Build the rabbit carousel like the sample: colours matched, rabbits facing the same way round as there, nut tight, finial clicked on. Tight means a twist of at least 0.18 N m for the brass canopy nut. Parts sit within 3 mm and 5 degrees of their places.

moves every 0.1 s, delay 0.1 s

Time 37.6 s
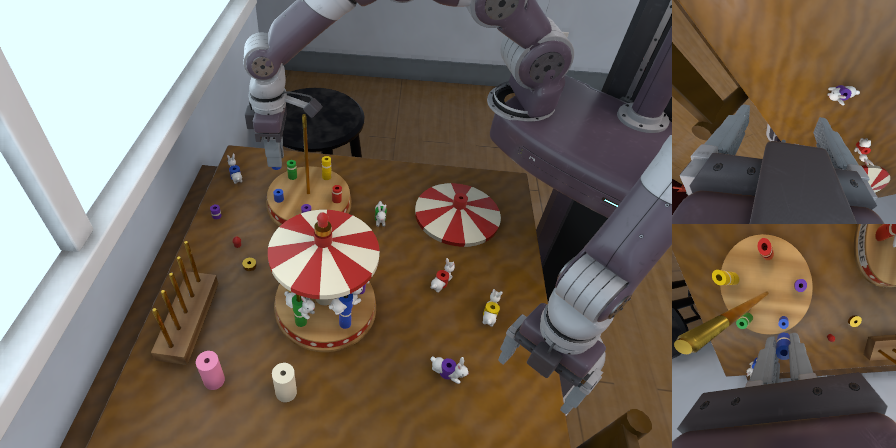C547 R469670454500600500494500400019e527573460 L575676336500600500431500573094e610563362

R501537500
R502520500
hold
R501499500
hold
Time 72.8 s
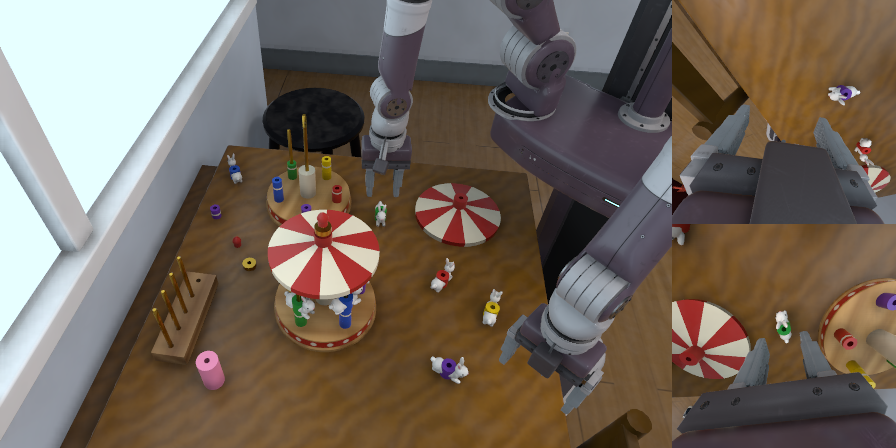C547 R525683447499600499400499502045e540558451 L576676336500600500431500573094e611564362

R501501500
R501510500
R501520501
R501529500
R501532500e475530492 Le500501500
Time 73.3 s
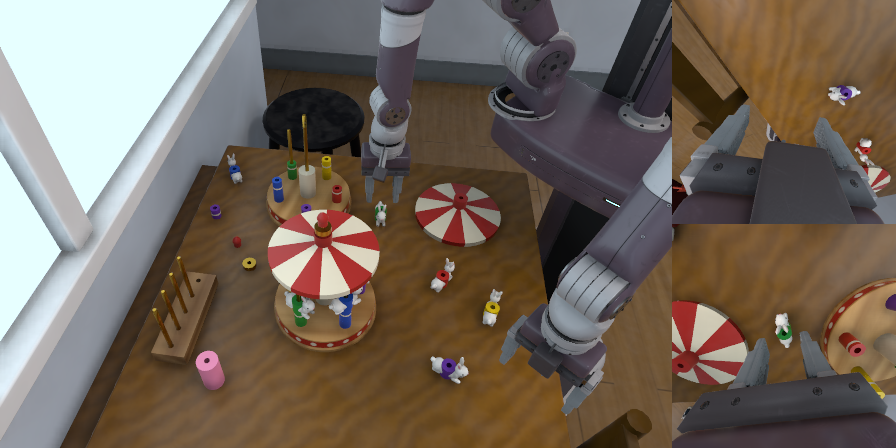C547 R525689447499600500400499503045e537562451 L576676336500600500431500573094e611564362

R501528500
R501520500
R501510501
R501502501
R501499500
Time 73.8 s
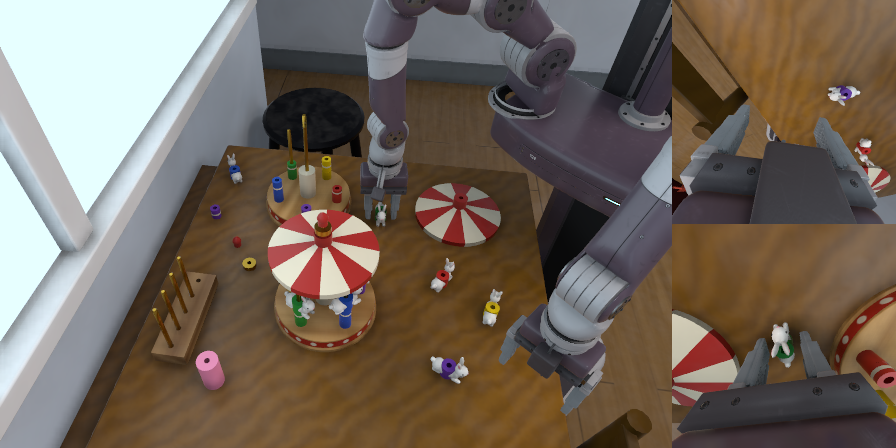C547 R525700447499600499400499503045e529574448 L576676336500600500431500573094e611564362

R501499500500500500460
R501499500500500500460
R501499500500500500472
hold
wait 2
R502485507500503501500
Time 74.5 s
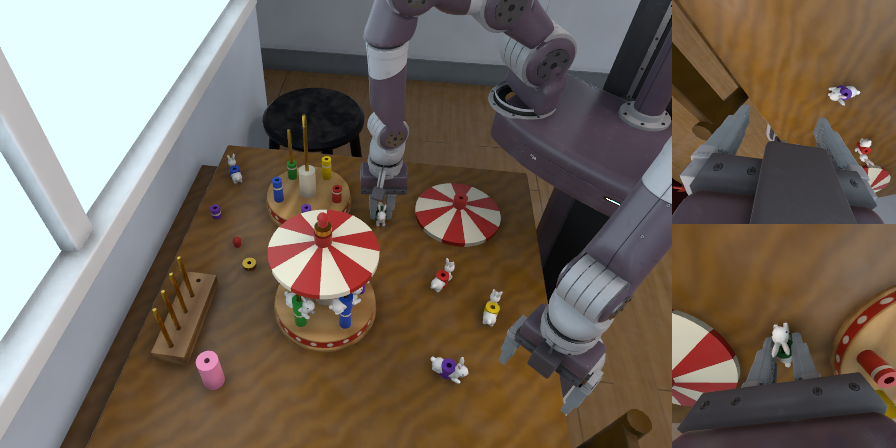C547 R525700447500600499400500503024e529574448 L576676336500600500431500573094e611564362

R504471516500508501500
R508463531500519500500
R511461543500530499500
R512461549500537499500e532465543
R512463549500539499500e540469541 Le501501501
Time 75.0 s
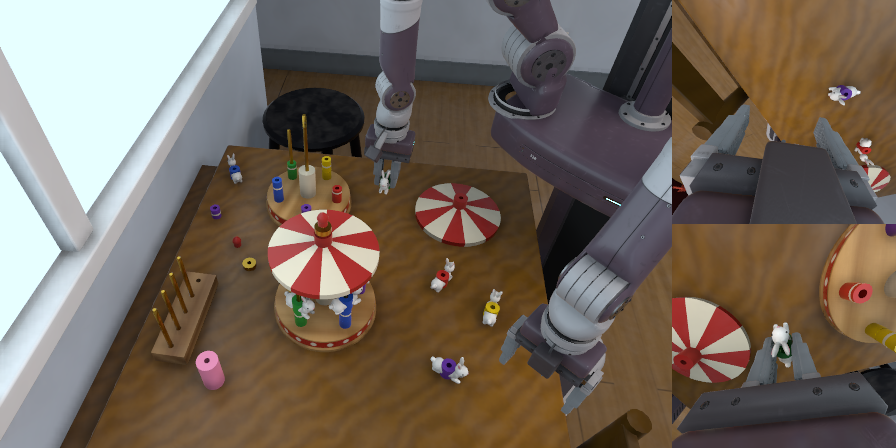C547 R528685461499600500406499534024e536560460 L576676336500600501431500573094e611564362

R512464549499540500500
R512464550500540500500
R513464551501540499500
R513464551501540498500
R512463551501541499500
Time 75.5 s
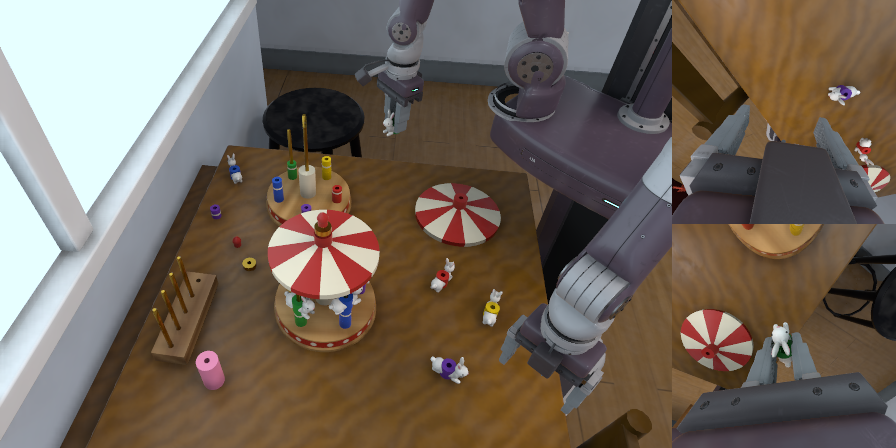C547 R534666487498600499452500588024e558546478 L576676336500600501431500573094e611564363

R512463550501540499500
R512465549501535499500
R512468547501529499500
R509480536501519499500
R506493523501509499500
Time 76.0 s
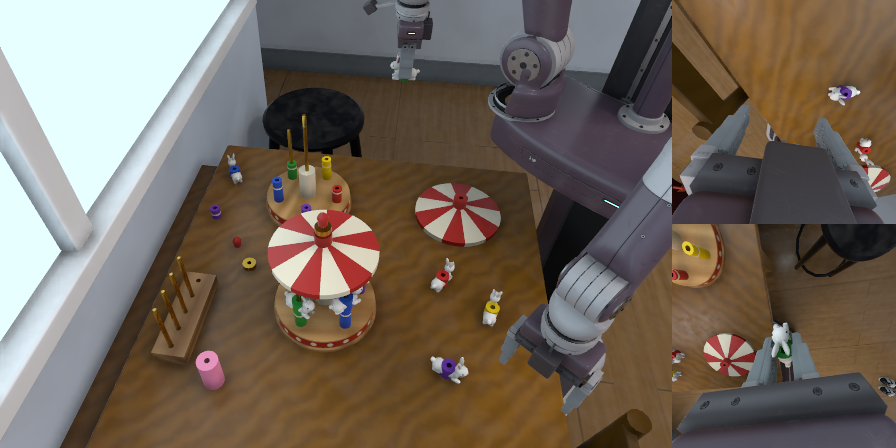C547 R540649512498600500511501599024e574539482 L576676336500600501431500573094e611564362

R503500511
hold
hold
hold
B499499500
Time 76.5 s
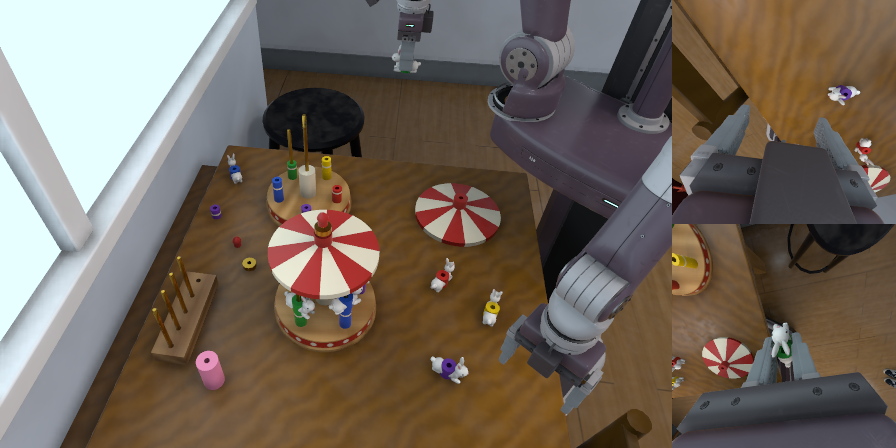C547 R540648516499600500515500599024e574539484 L576676336500600500431500573094e611564363

B493495500
B480488500
B467480500
B457474499
B454471499
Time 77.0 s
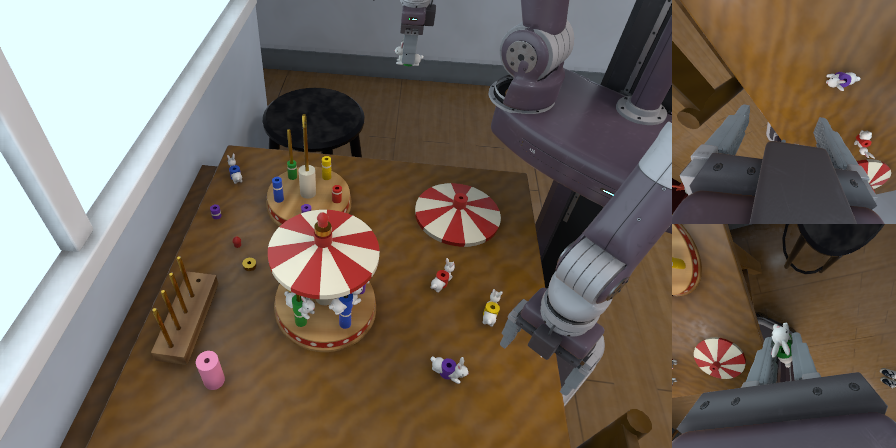C547 R544648526499600501515499599024e577539493 L579676346500600501431500573094e614564371

B455472499
R499499498 B462476500
B473484500
B487492500
B498496505
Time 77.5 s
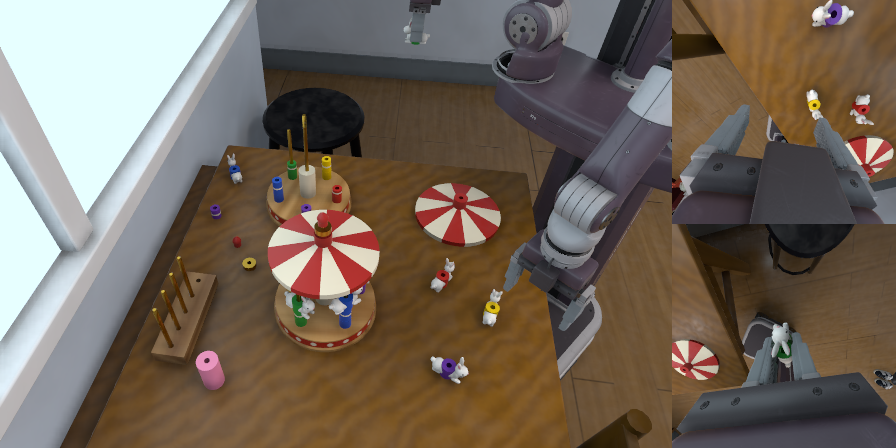C547 R550648550499600500516500599024e584539516 L585675370500600500432500573094e620564395

B503494515
B505488528
B507482541
B510476552
B511472561
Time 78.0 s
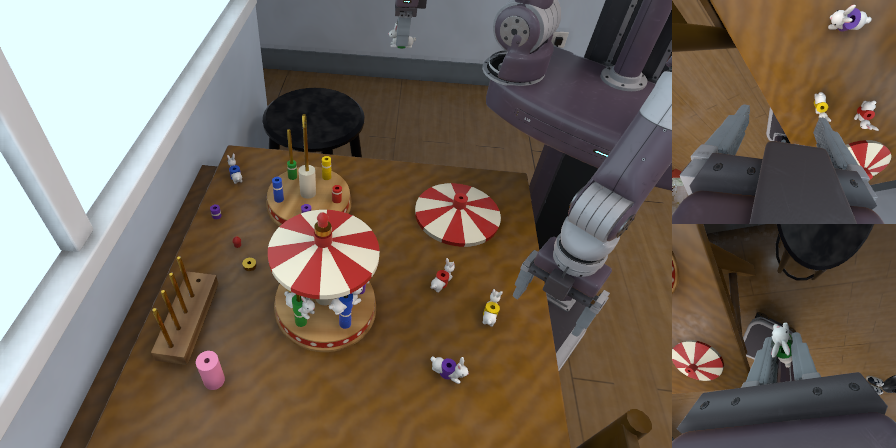C547 R538648542499600500506500600024e576539515 L589676366500600500425500566094e621564396

B513469569
B514468575
B515467578
B515466578
B515466576
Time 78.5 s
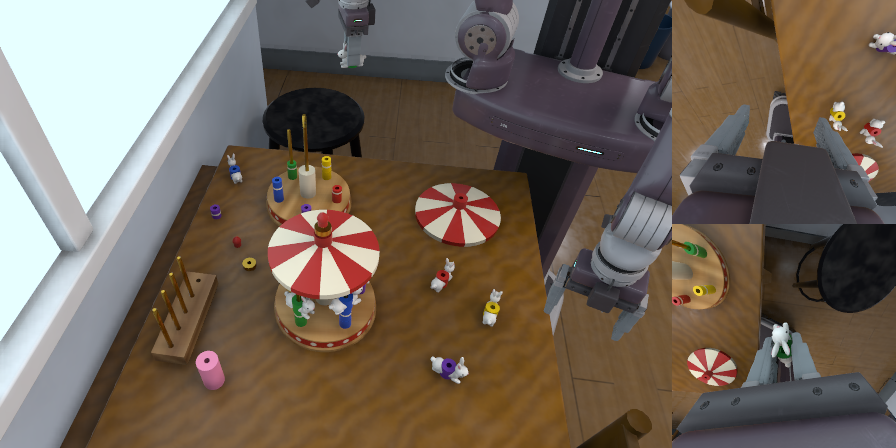C547 R507648518499600500480500598024e552539502 L602676362500600501410500544094e626564399

B514468573
B513471567
B511474559
B509478549
B507484537
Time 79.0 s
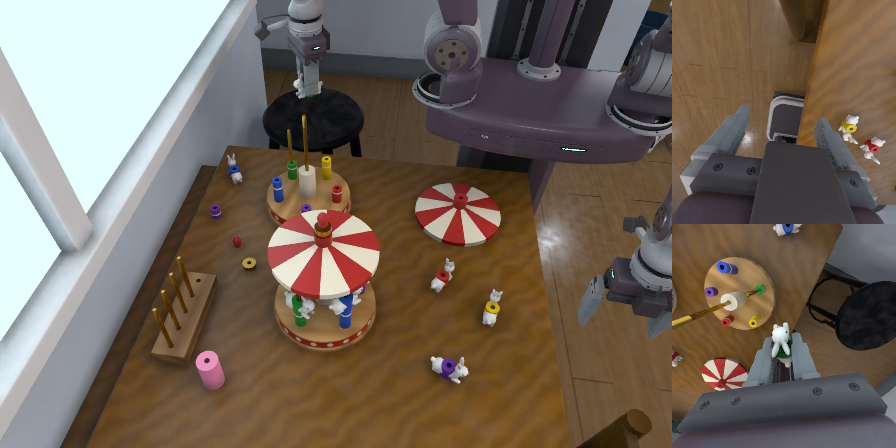C547 R484648489499600500457500590024e532539483 L615676360500600501402500521094e629564402

B504489525
B502495512
hold
hold
hold
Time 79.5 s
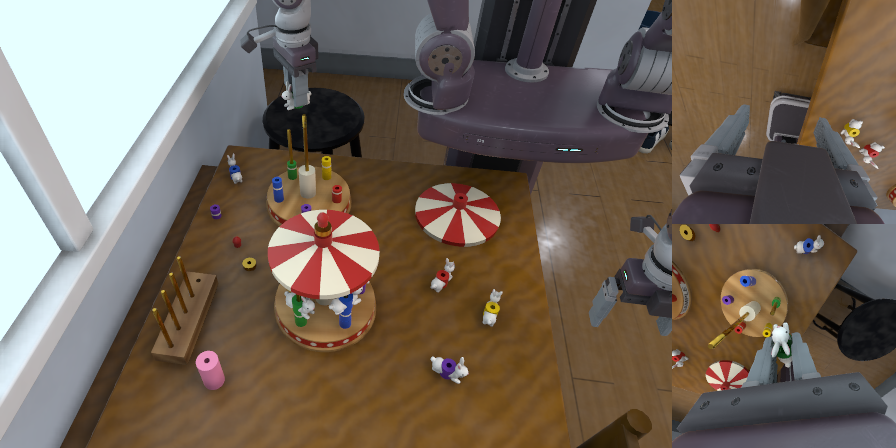C547 R480648480499600500451500587024e526539476 L619676361500600501401500515094e630564403

hold
R498495498500499500500
R496493494500498500500
R492503488500496500500
R489518484500494500500
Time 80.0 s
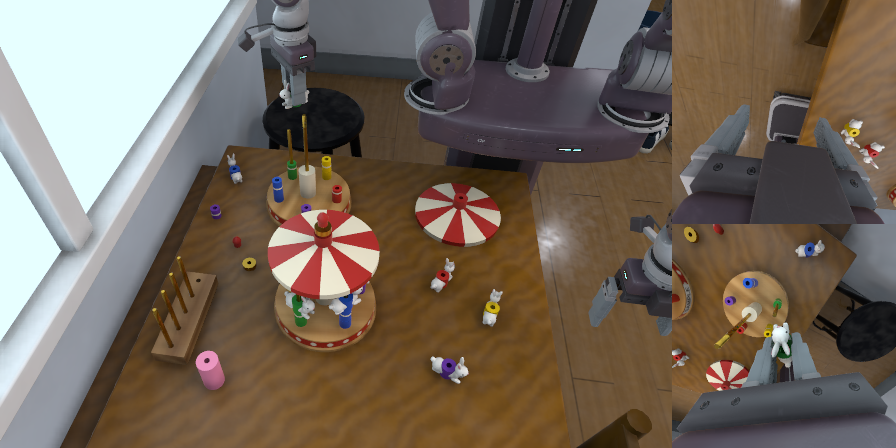C547 R479647479499600500449500586024e527539476 L619676361500600501401500515094e630564403

R490524486500495500500
R493522491499496501500
R498512497499498501500
R501503500
hold
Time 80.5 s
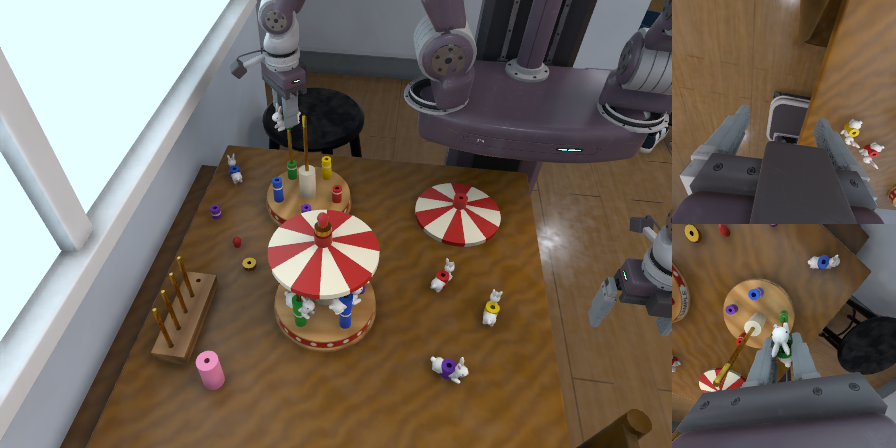C547 R474657473499600500443500582024e517544474 L619676360500600501401500515094e630564403

hold
hold
R501502501
R501504501
R502505500
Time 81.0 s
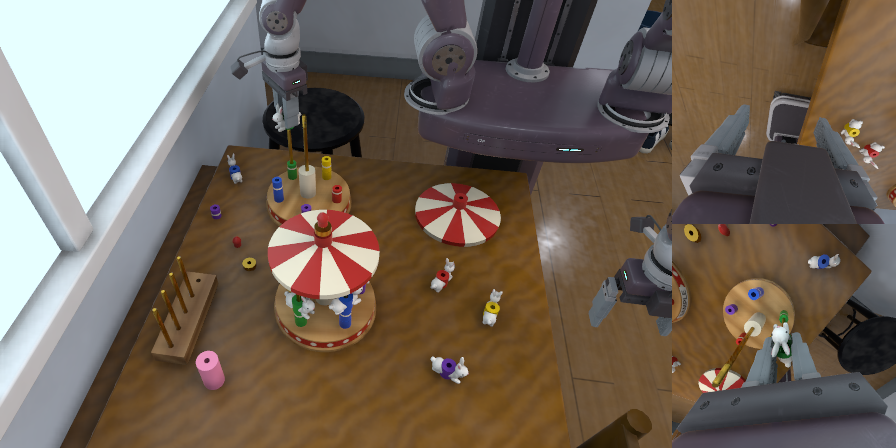C547 R475657473499600500444500583024e516544474 L619676360500600501401500515094e630564403

R502504500
R501504501
R501504501
R501504501
R501503501
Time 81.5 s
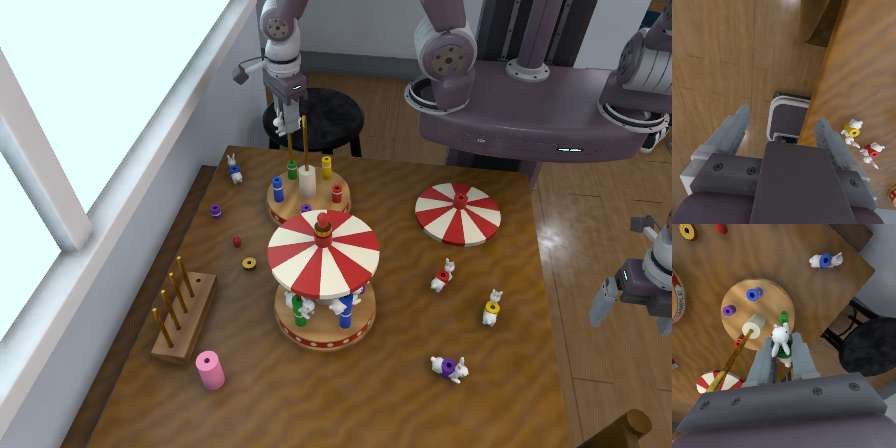C547 R475660473499600500444500583024e514545474 L619676360500600501401500515094e630564403

R501503501
R501502500
hold
hold
R501513501500499500500
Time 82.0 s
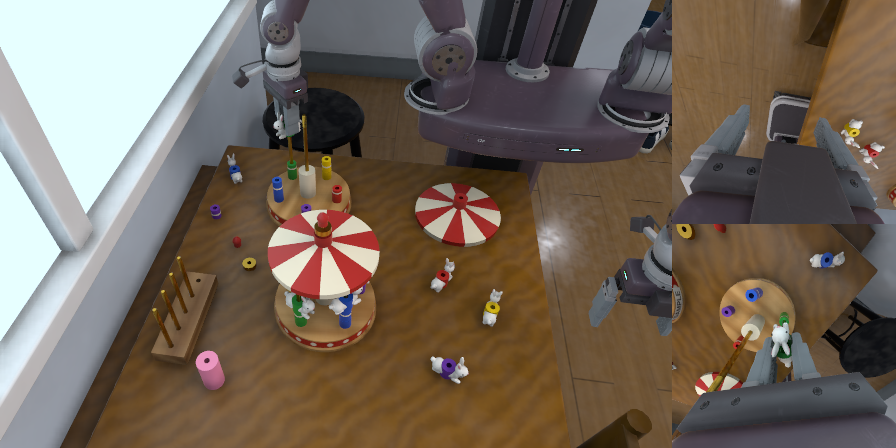C547 R475662473499600500444500583024e513546474 L619676360500600501401500515094e630564403

R501527501
R501535501
R501536501
R502533501
R502526501
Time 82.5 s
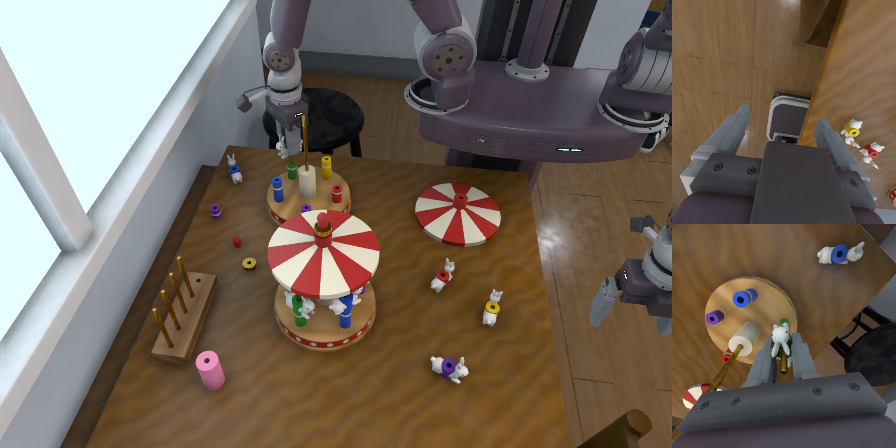C547 R475677473500600500443500582024e502554474 L619676360500600501401500515094e630564403

R501514501
hold
hold
hold
hold
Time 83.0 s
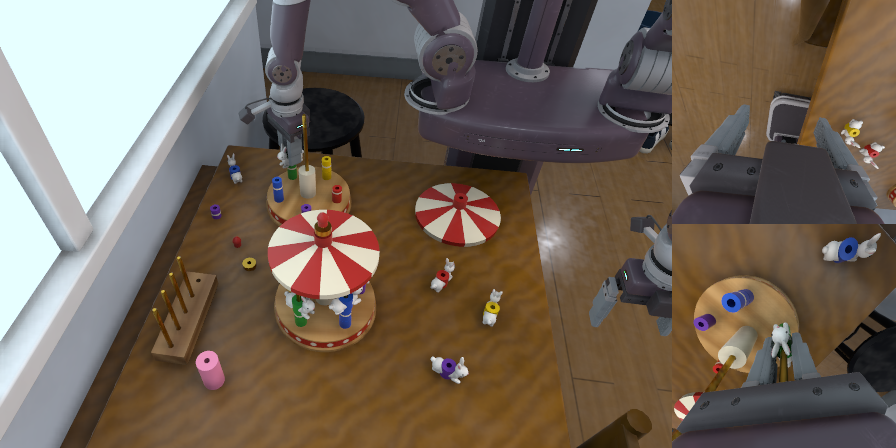C547 R475682474499600500443500582024e497559474 L619676360500600501401500515094e630564403

hold
hold
R501500501500500500513
hold
hold
hold
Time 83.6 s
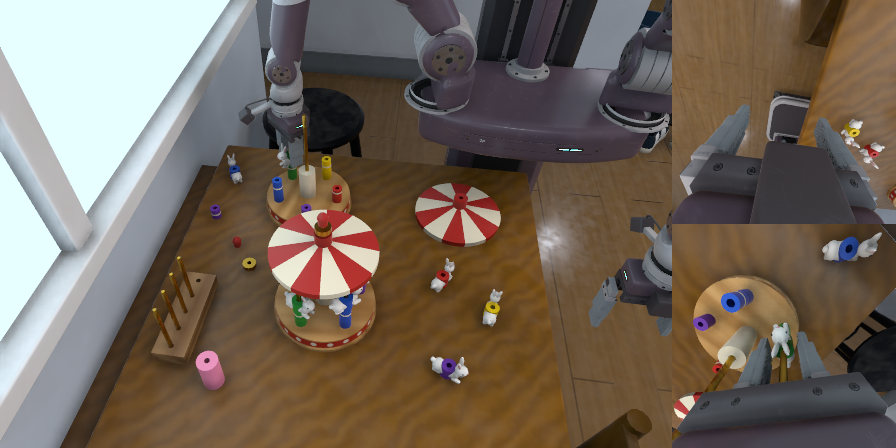C547 R475683474499600500443500582037e497559474 L619676360500600501401500515094e630564403

R501494500
R501480500
R500466500
R496458498499498501500
R487461494498494503504
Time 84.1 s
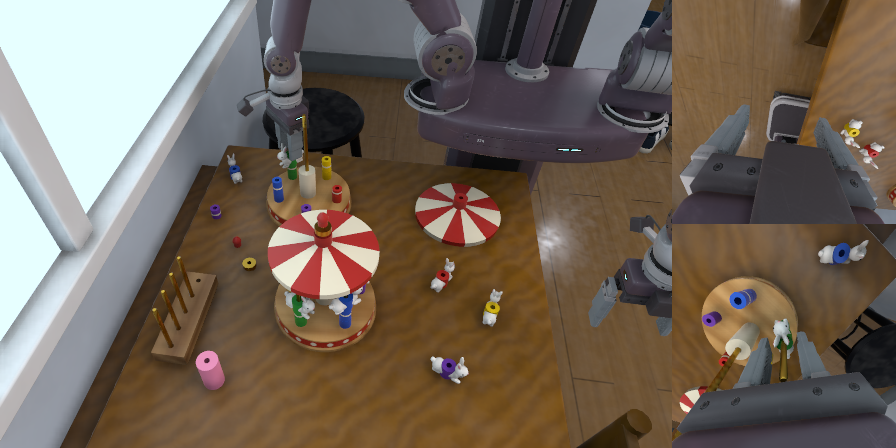C547 R474675473499600500443500582037e502554474 L619676360500600501401500515094e630564403

R471476486496486505500
R455492478493479507500
R446506472490474508500
R444514470489471508500
R445518470488470508500
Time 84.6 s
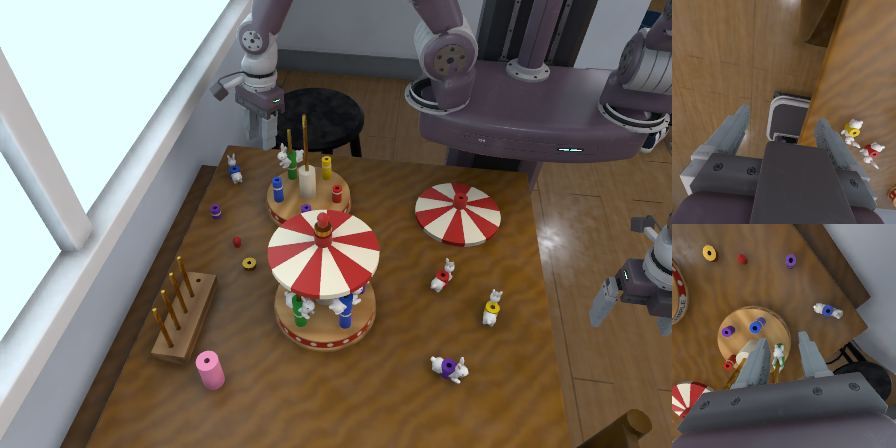C547 R457666465491599489422500563041e503553473 L619676360500600501401500515094e630564403

R450522472487473507500
R462529479489479505500
R475535486492486503500
R488535493
R497529498
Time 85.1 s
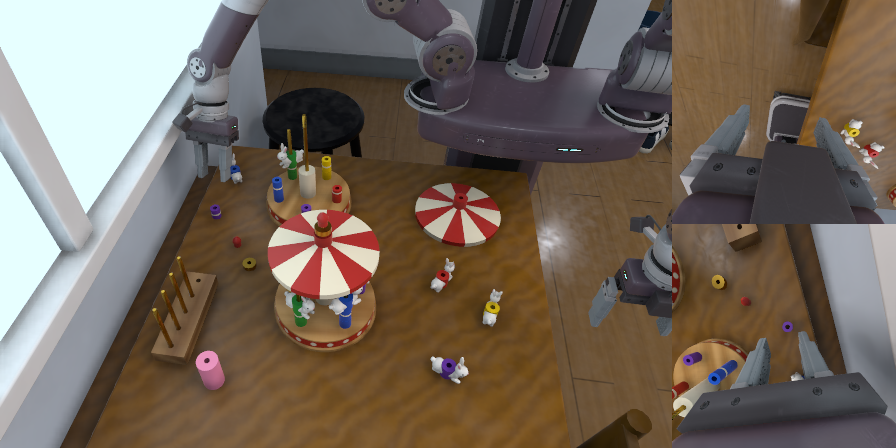C547 R434679452492594468403500525041e485573472 L619676360500600501401500515094e630564403

R501515501
hold
R501500501500500501500
hold
hold
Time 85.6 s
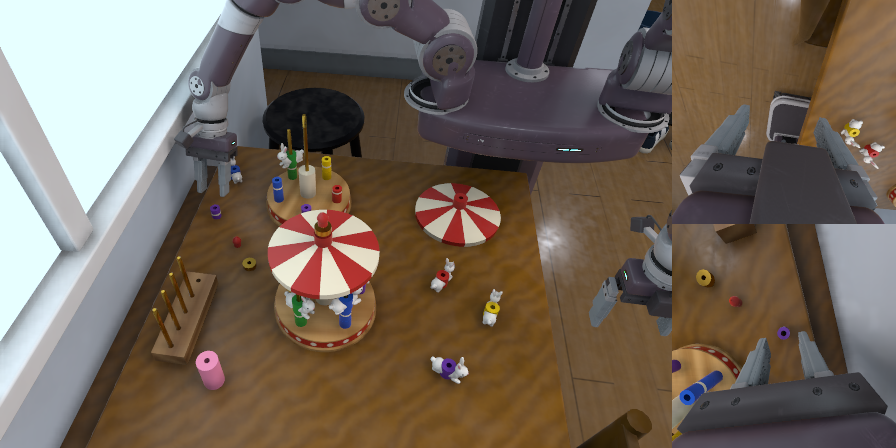C547 R433687451491594467403500524041e482579472 L619676360500600501401500515094e630564403

R500513495
R499526490
R499530489
R499525491
R500514495499500501500
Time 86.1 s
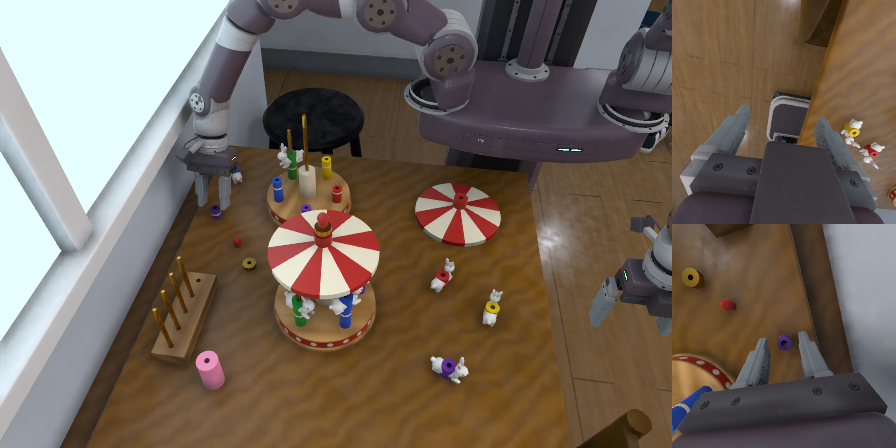C547 R433696448492594467403500524041e479587470 L619676360500600501401500515094e630564403

R501504499
hold
hold
hold
R500499500500500500460
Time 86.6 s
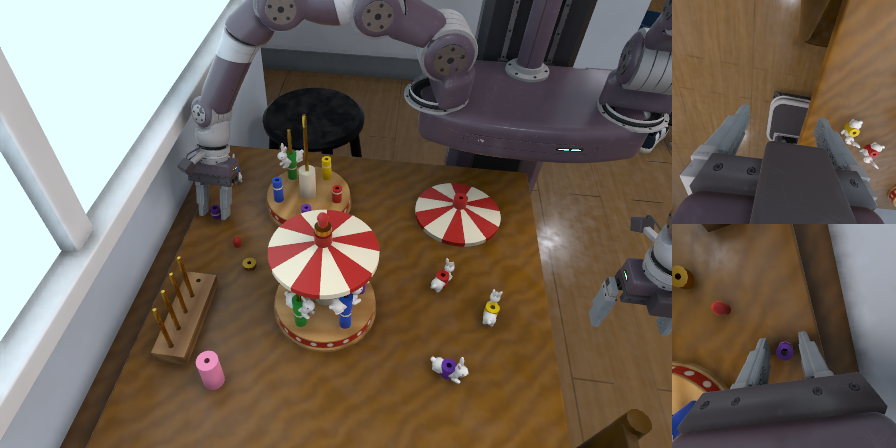C547 R432700447491594466403499524041e478590469 L619676360500600501401500515094e630564403

hold
hold
hold
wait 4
R504483501500497500500
R509468500500493500500
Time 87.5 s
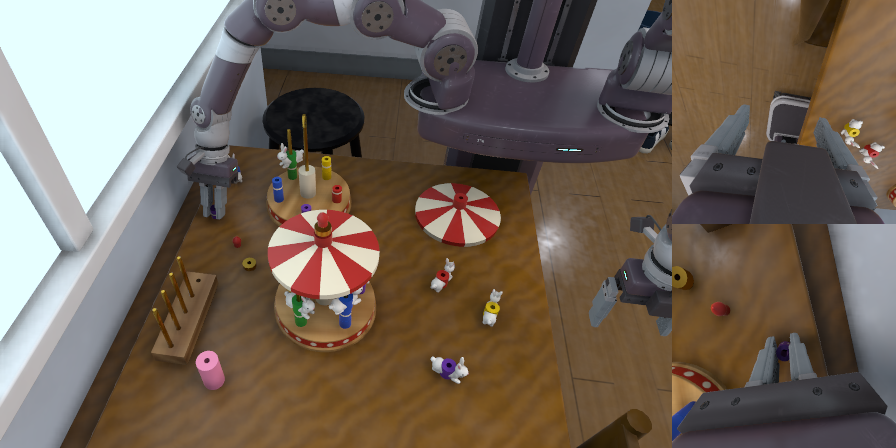C547 R432700446491594466403499524019e478590469 L619676360500600501401500515094e630564403

R521461499500482500500
R533462497500471499500
R543467495500464499500
R550473495500461499500
R555479496500460499500
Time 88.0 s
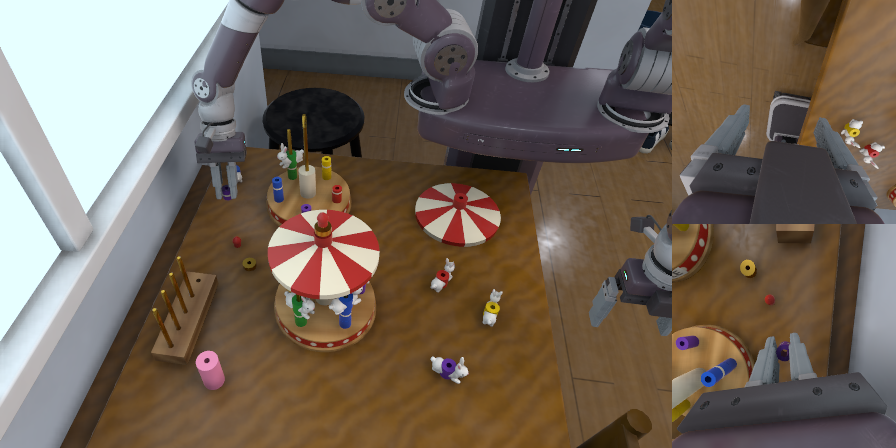C547 R445683445503594466401498486019e485575469 L619676361500600501401500515094e630564403

R557483496500460499500
R557488496500461499500
R557493496500461499500
R552502497500464499500
R544512498500470499500
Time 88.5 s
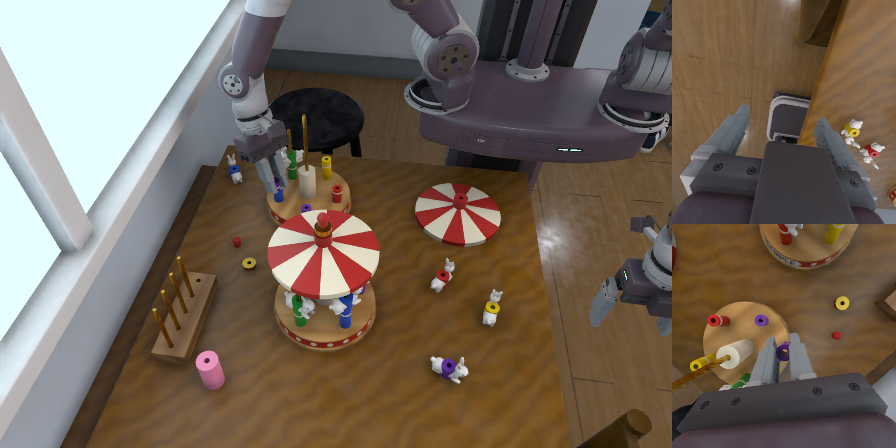C547 R473676442524594477433498425019e495563463 L619676360500600501401500515094e630564403

R529521499500481499500
R515524500500490500500
R506516501500496500500
hold
R501499501
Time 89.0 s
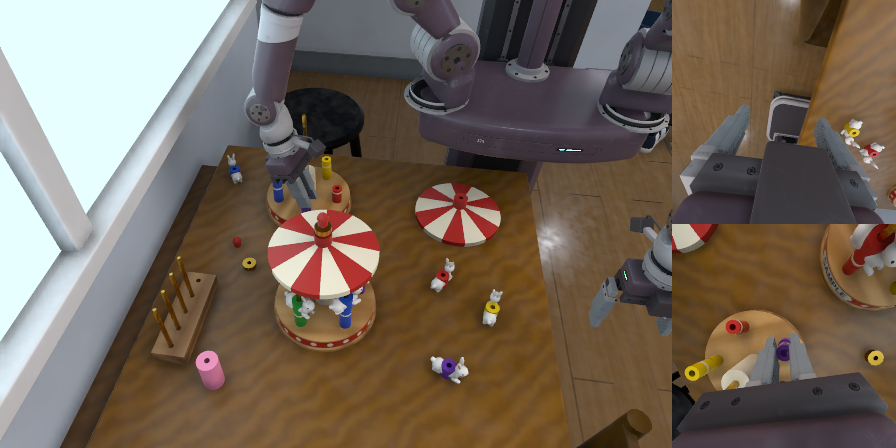C547 R486686441531594486460499408019e494568458 L619676360500600501401500515094e630564403

hold
R501500501
R501503501
R501506501
hold
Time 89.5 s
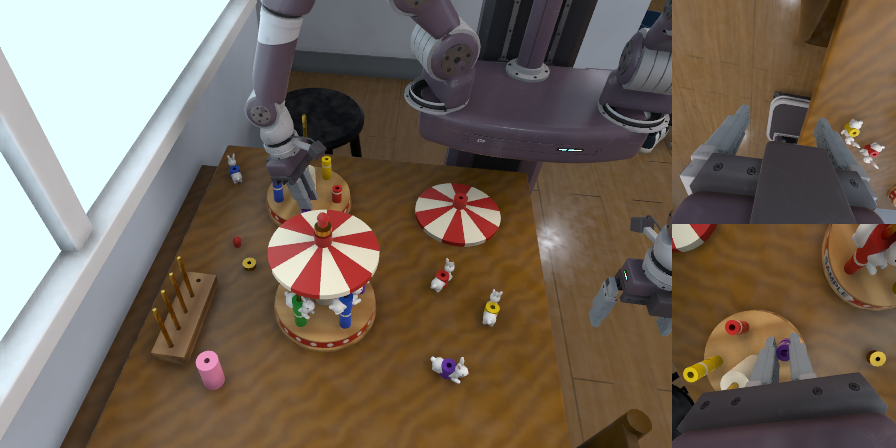C547 R486686442531594486460499408019e493569457 L619676360500600501401500515094e630564403

hold
hold
R501499500500500500514
hold
hold
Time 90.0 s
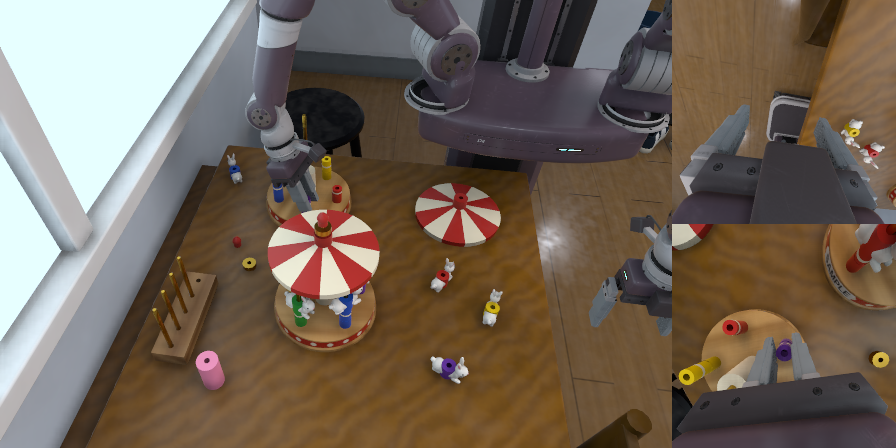C547 R486688442531594486460499408034e493569457 L619676360500600501401500515094e630564403

R501499501
R500497501
R496486502
R490474501500503500500
R480470490500512500500
R471472477500522500493
